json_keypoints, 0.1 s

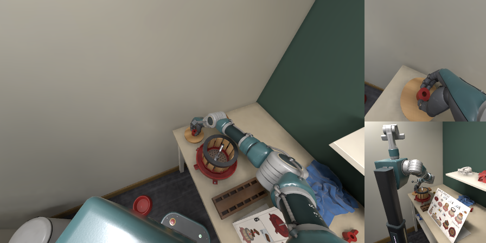R 576 138 49, -24 12 -96, 75 66 -11, 25, tips 15 26 124, 24 65 125, 6 67 125, -10 40 61, -21 40 56. Base. Camera 124 28 762, 55 23 -80, 39 -92 0
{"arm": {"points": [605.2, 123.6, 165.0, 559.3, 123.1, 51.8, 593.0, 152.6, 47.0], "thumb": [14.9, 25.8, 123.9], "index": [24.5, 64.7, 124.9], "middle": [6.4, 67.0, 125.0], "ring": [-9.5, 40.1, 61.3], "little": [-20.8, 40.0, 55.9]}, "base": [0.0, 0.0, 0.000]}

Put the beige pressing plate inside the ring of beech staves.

{"arm": {"points": [599.9, 117.3, 208.6, 560.0, 118.4, 94.4, 581.2, 139.6, 91.2], "thumb": [16.9, 47.3, 117.4], "index": [22.7, 54.5, 122.0], "middle": [5.4, 54.9, 120.5], "ring": [-9.6, 40.1, 59.5], "little": [-20.8, 39.9, 54.0]}, "base": [-0.1, 0.0, 0.000]}
